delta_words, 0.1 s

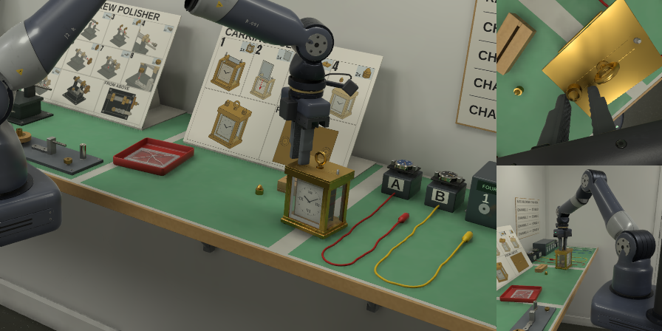R 133 560 1467, -1 100 0, 42 0 -91, 23. Camera 697, 2 37 93, 100 -6 0

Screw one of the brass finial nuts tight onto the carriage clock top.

R right 1 near 3 tipaway 0 open 5
